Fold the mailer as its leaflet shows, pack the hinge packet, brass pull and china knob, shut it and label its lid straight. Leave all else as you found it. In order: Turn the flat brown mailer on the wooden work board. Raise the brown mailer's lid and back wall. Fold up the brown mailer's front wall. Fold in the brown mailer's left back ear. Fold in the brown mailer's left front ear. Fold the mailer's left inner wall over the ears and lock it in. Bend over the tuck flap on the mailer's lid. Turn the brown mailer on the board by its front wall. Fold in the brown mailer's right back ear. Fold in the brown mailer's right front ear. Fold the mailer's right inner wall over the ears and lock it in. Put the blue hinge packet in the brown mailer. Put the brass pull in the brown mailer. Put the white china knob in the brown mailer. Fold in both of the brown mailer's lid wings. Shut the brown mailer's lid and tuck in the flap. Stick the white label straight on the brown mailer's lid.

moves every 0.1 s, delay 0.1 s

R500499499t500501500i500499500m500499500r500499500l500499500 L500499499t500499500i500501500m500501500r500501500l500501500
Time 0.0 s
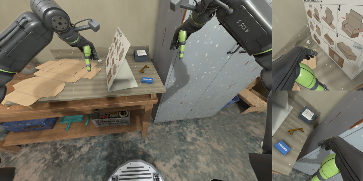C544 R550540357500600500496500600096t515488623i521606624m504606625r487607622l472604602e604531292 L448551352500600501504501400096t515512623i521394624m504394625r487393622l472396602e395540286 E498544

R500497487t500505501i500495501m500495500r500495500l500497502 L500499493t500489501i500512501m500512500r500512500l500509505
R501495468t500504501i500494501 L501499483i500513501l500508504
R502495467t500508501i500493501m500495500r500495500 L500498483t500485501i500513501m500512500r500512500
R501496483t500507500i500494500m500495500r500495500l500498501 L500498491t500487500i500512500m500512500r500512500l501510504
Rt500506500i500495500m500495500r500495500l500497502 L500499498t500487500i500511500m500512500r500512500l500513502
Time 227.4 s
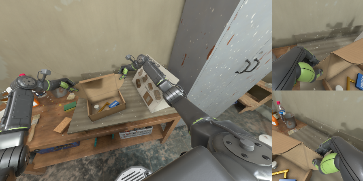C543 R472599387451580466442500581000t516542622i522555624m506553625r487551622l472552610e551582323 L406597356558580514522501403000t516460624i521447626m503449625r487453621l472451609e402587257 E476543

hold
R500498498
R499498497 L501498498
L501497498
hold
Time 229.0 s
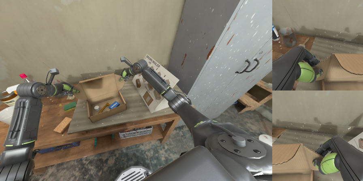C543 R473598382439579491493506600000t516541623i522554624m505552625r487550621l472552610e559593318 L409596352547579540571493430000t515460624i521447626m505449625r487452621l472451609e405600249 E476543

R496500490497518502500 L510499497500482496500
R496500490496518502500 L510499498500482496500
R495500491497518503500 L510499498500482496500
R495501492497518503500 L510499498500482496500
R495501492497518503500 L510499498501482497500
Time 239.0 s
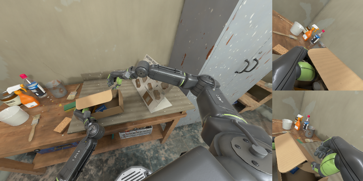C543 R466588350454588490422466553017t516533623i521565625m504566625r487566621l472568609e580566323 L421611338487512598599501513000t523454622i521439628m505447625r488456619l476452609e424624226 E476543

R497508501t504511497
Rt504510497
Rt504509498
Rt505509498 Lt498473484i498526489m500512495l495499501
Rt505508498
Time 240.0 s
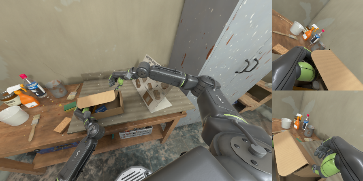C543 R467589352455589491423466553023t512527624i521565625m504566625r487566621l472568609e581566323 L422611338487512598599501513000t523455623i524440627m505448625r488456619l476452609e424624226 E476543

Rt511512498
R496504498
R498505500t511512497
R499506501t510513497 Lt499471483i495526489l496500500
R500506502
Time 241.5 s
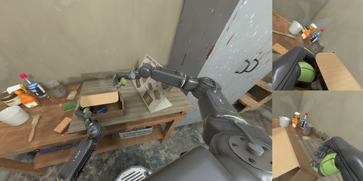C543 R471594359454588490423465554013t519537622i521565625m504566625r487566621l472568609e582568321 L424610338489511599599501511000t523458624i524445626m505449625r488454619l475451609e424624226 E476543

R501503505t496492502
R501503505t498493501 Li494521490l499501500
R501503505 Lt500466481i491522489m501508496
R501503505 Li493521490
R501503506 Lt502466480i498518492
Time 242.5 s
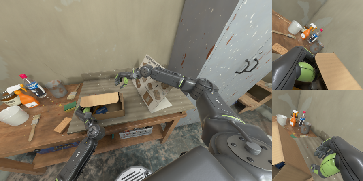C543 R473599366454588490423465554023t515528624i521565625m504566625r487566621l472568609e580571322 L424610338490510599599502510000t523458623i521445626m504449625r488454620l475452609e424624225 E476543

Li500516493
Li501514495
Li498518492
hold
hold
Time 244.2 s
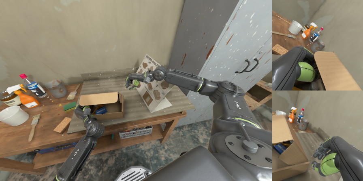C543 R492597355457590499425465556006t516538623i521558624m504561624r487561621l472563609e600566311 L423608339490520598599501510000t523457623i522445626m504449625r488454619l474451609e423623229 E476543

R504504461506505497500t501510496i500494498m500497499 L498489504491500497500
R500504461506505497500t500499500i500501500m501500500r500497500l500497500 L498490505491500497500
R493506464506505497500t500504499i500498499m500499500e499506499 L498491505491500498500
R486508468506504497500t499493503i500503501m500502501r500497500 L498491505491500498500
R479509471505504497500t501507498i500496499m500498500 L498491505492500498500
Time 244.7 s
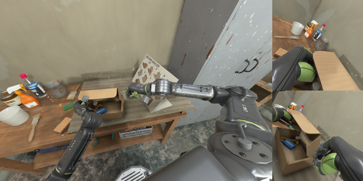C543 R490601336462592513428462559001t516542622i521556624m504560624r487558621l472560609e603569308 L423605342491538592599499510000t523457623i522445626m504449625r488454619l473451608e424620237 E476543

R476508474505504497500t499497503i500500502m500497501r500496500l500495500 L498491505492500498500e495489519
R473508478505504498500t500499502r500495500l500494500 L498492506491500498500e494487520
R470509483504504498500t499498502i500498501m500496500r500495500l500494500 L498492506491500498500e499489520
R467508490504503498500t500503500i500495500m500495500r500496500 L498492506491500498500e502490519
R466508496503502498500m500495500 L498492505492500498500t502466479r501503499
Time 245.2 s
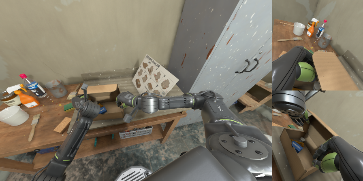C543 R476606326467592523431460561000t515541624i521554626m504555625r487553622l472554609e583583316 L422601346492553584599498510000t523457623i522445626m504449625r488453620l473451608e424614247 E476543

R466507500503502499500m500495500 L499494502495500498500
R468506501503502499500t501507498i500495498m500499499
R481503500t502519493i499489496m500497498
R494500498t502522490i499487494m500496497 L500498498
Rt502512495i499491497m500498499
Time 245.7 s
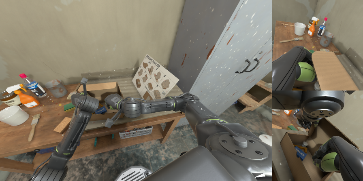C543 R464609327470591527432459561000t514546623i522552626m504552624r487551622l472553609e569589318 L422600346493558581599498510000t523457623i522444626m504449625r489454620l473451608e425613249 E476543

R501499499500500500500t501501500i499496499m500501501
R499501501t501500500i499497499
R495507507500502502500e498501499
R491513513499504504500
R489515517498505505500m500499500
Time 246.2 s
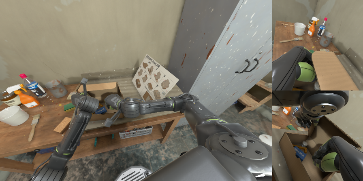C543 R461612330468591527435458564000t514543624i522552626m504553625r487551622l472553609e568590318 L422600346493557582599498510000t523457623i522444626m504449625r489454620l473451608e424613249 E476543

R489516517499505505500
R489515517499505505500
R489515517499505505500
R489515517499505505500
R489516517499505505500
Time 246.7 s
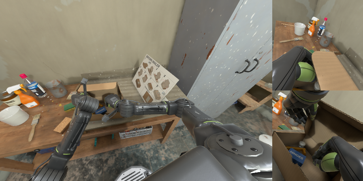C543 R455621340462588528446454571000t514543624i522552626m504552625r487551622l472553609e564597314 L422601346493557582599498510000t523457623i522444626m504449625r489454620l473451608e424613249 E476543

R487515516499505505500 Lm501510494r500503498
R486513515499504504500e486507497
R485511511499503503500e484505499
R484507506500502503500e483505499 Lt501467480m499509496
R484504502
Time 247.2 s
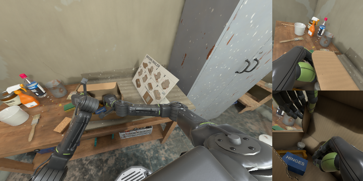C543 R447628348458586529454453575000t514543624i522552626m504552625r487551622l472553609e556601313 L422600346493558581599498510000t524457623i522444626m506448625r488454619l473451608e424613249 E476543

R484501501
R484500500500501500500
R484501499 Lt501466479m500510494
R484501499
R484500499
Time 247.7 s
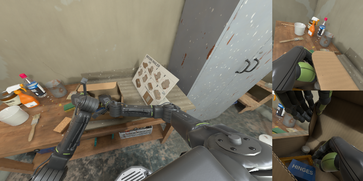C543 R438629348458586529455453576000t514543624i522552626m504552625r487551622l472553609e547602312 L422600346493557582599498510000t524457623i522444626m506448625r488454619l473451608e425613249 E476543

R483500499 Lt501467480m499509496
R484500499
R491500499
hold
Lt501466479m499510494
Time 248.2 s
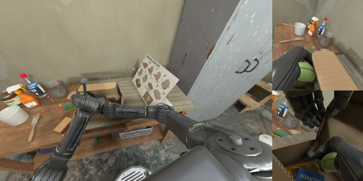C543 R432630348458586529455452575000t514543624i522552626m504552625r487551622l472553609e541602311 L423600346493557582599498510000t523457623i522444626m506448625r488454619l473451608e425613249 E476543

hold
hold
Lm501511494
R501499499
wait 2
R497501499
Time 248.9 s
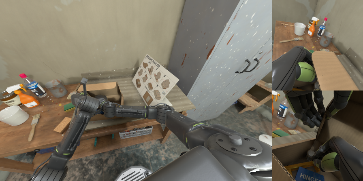C543 R432630348458586529455452575000t514543624i522552626m504552625r487551622l472553609e541602311 L422600346493557582599498510000t523457623i522444626m504449625r488454619l473451608e425613249 E476543

R492503498
R490503497
R491503497
R494501497e494497500
Ri500498499
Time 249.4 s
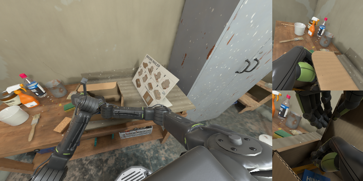C543 R427632347458586529455453575000t514543624i522552626m504552625r487551622l472553609e537602310 L422600346493557582599498510000t523457623i522444626m504449625r488454619l473451608e425613249 E476543

hold
hold
R501499499i499497499
R501500499
R501501499
R501502499
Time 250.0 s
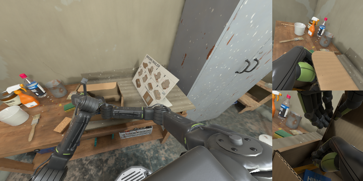C543 R427633348458586529455452575000t514543624i522552626m504552625r487551622l472553609e537602310 L422600346493557582599498510000t523457623i522444626m504449625r488454619l473451608e425613249 E476543

R500502499
R500502499
R501502499
R501503499
R501503500t500502499
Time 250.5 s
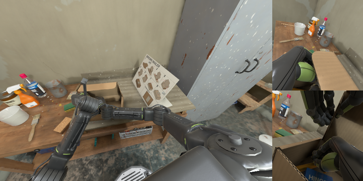C543 R427634347458586529455452575000t515544623i522553626m504552625r487551622l472553609e537603309 L422601346493557582599498510000t523457623i522444626m504449625r488454619l473451608e425613249 E476543

R501498499t501508497i499493498m500498499 L500499499500500500500
Rt502520490i499486494m501495497
Rt505531482i498480490m501492495
Rt505530483
Ri496483492
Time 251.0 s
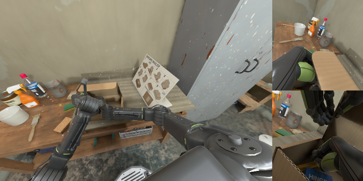C543 R427634347458586529455452575000t512549621i521550625m504552625r487551622l472553609e537603309 L422601346493558581599498510000t523457623i522444626m504449625r488454619l473451608e424613249 E476543

Rt506526485
R500499500i499481491
Rt505521488i498485493m500492496
R500500499t504514493i499490496m500495498
Rt503505497i500494498m500497499
R501501499t502497500i501499500m501500500
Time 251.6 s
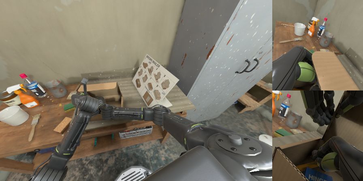C543 R427634348458586529455452575000t513550621i522550625m503553625r487551622l472553609e536603309 L422601346493558581599498510000t523457623i522444626m504449625r488454619l473451608e424613249 E476543

Rt501495500i500500501m500501500
hold
hold
hold
R504500499m500499500
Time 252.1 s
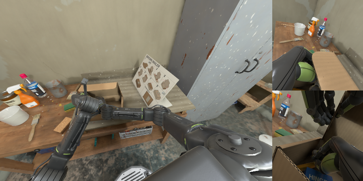C543 R427634348458586529455452575000t512544621i523550625m503554625r487552622l472553609e536603309 L422601347493558581599498510000t523457623i522444626m504449625r488454619l473451608e424613249 E476543

R507500499
R508501500
R509501500 L501498499t501466479r501504498
R509501500t501501500
R509501500
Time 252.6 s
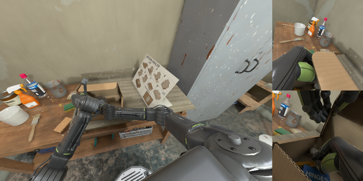C543 R431634348458586529455452575000t512544621i523549625m503553625r487552622l472553609e540604309 L422601347493558581599498510000t523457623i522444626m504449625r489453619l473451608e424613249 E476543

R509500500m501499499
R508500499
R505501499
R503501500500500500500
hold
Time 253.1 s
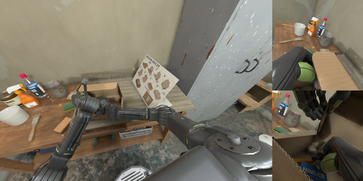C543 R434635348458586529455452575000t512544622i523549625m504553625r487552622l472553609e543604309 L423601347493558581599499510000t523457623i522444626m504449625r489453619l473451608e424613249 E476543

hold
R505500500
R510500501
R512500502
R512500502
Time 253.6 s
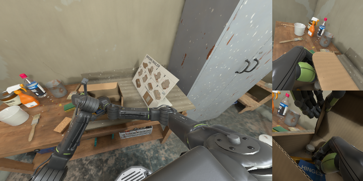C543 R437634348458586529454452575000t512544622i523549625m504553625r487552622l472553609e546604310 L423601347493558581599499510000t523457623i522444626m504449625r489453619l473451608e424613249 E476543

R512500502
R510500502
R506500501m500498500
hold
hold
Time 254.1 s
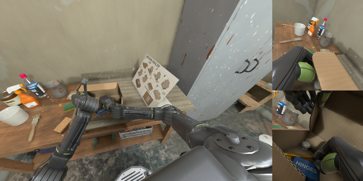C543 R440635349458586529455452575000t512544621i523550625m504554626r487551622l472553609e550604310 L422601346493558581599499510000t523457623i522444626m504449625r489453619l473451608e424613249 E476543

L498498498500504500500m500510495
Ri499500500 L496498498500509501500
Rt502501500i499500500 L495499497500510501500e479498488
R500499498 L494499497500510501500m502512493e477496488
R501494499e501495505 L494499498500511502500
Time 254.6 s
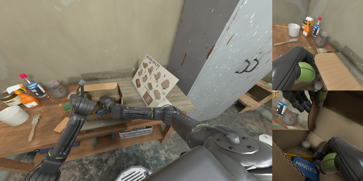C543 R441634349458586529455452575000t512544622i522550626m504554626r487551622l472553609e550604310 L421601346502558581600502496000t523457623i522444626m502449625r489453619l473451608e417612245 E476543

R503488499i501500500 L495499498500510501500
R508483496 L498499498500506500500
R513482493
R518484491
R520485488
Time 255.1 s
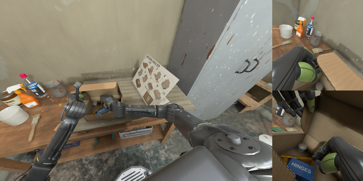C543 R446627347458586529455452575000t513544622i523550625m504553626r487551622l472553609e555601312 L420600346509558581599504486000t523457623i522444626m502450624r489454619l473451608e413612242 E476543

R520483485498498500500
R520480482497497500500e521489505
R519477479496497501500e520487505
R518476477494496501500
R519476477494495500500
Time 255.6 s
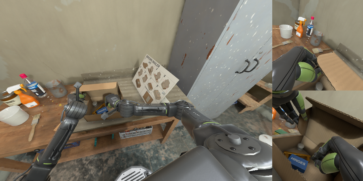C543 R456617337456587522452457576000t513544622i523550625m504553626r487551622l472553609e567597314 L420601346509558581599504486000t523457623i522444626m502450624r489454619l473451608e413612242 E476543

R521477478494495500500
R526479484495496501500
R532480491496496501500
R537484498496497500500
R539487503497498500500
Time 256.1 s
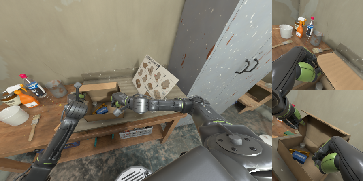C543 R472606330454588511446463576000t513544622i523550625m504553626r487551622l472553609e584588313 L420601346509558581599504486000t523457623i522444626m502450624r489454619l473451608e413612242 E476543

R540488506498498500500e545469488
R538489510498498500500i499500500
R528490518498499500500
R517491526498499500500
R506493530
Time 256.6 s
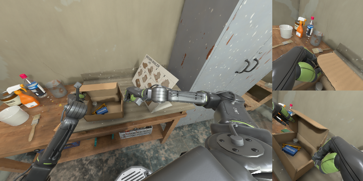C543 R489601339453588506444466575000t512544622i522550626m504553626r487551622l472553609e602573307 L420601346509558581599504487000t523457623i522444626m502450624r489454619l473451608e412612242 E476543

R498495532i500499500
R494496532
R495496529
R497497517
hold
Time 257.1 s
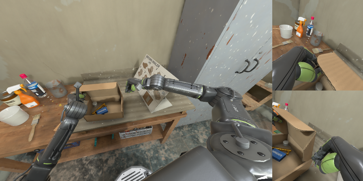C543 R488600354453588505444466575000t513544622i522550626m504553626r487551622l472553609e598572311 L420601346509558581599504487000t523457623i522444626m502450624r489454619l473451608e413612242 E476543

hold
hold
hold
R499499499
R498499499 L498500499
hold
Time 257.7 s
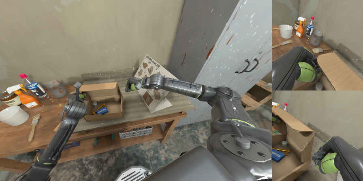C543 R487600354453588505444466575000t513544622i522550626m504553626r487551622l472553609e597572311 L420601346509558581599504486000t523457623i522444626m502450624r489454619l473451608e412612242 E476543

hold
hold
R492499496
R486499495
R483499494
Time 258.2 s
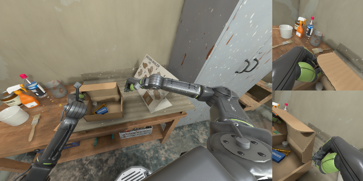C543 R484600353453588505444466575000t513544622i522550626m504553626r487551622l472553609e595574313 L419601346509558581599504487000t523457623i522444626m502450624r489454619l473451608e412612242 E476543

R483499495
R483499494e488505507
R485499495e488503507
R491500494e493504503 L500501497502500499500
R497502494e498503500 L501503495505500500500
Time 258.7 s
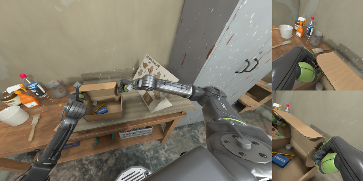C543 R477600351454588505444466575000t512544622i522550625m504553626r487551622l472553609e589576316 L419601346509557582599504487000t523457623i522444626m502450624r489454619l473451608e412612241 E476543

R500504493e502503498 L501504493507501500500
R500505492e502503498 L501506492509501500500
R500505491 L501507491511500500500
R500506490 L501508490511500500500
R500507490 L501509491512500501500
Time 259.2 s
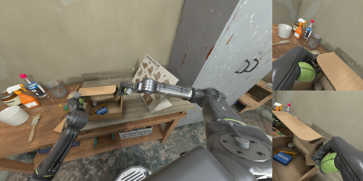C543 R477603347454588505444466575000t512544622i522550625m504553626r487551622l472553609e590578315 L420604342508542590599508488000t523457623i522444626m502450624r489454619l473451608e413617231 E476543

R500508491 L501510491513500501500
R501509492 L501510492512501500500
R500509492 L501510492512501500500e503507482
R500508493t501501500 L501511493512500500500e504506485
R500508493 L501510494511500500500e507506487
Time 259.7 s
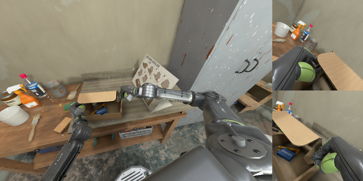C543 R478608344453588505444466575000t512544622i522550625m504553626r487551622l472553609e590581313 L420608339507521598599513490000t523457623i522444626m502450624r489455619l473451608e415621221 E476543

R500507495 L501508495509500500500
R500505496 L500507496507501500500
R500503498i500501500 L500504498504501500500
Lt500466479m503511494r500503498l498499501
R499499499
